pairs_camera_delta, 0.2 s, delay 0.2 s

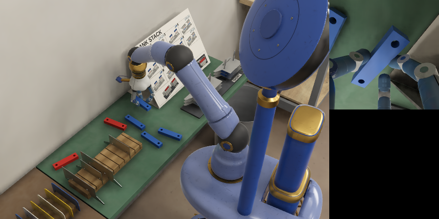R -101 -44 1934, 4 68 73, 59 -61 53, 28, tips 0 -29 148, 11 8 148, -20 12 146. Base. Camera 1379, -1 -72 -70

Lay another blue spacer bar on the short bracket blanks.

position x=-1 y=-2 z=-1 rotation rx=+0.0 ry=-0.3 rz=-0.4 grip=-23 thumb thumb_x=+0 thumb_y=+16 thumb_z=-6 index index_x=-19 index_y=-13 index_z=-13 middle middle_x=+15 middle_y=-9 middle_z=-7 | base forward=+0 left=+0 turn_left=+0.0
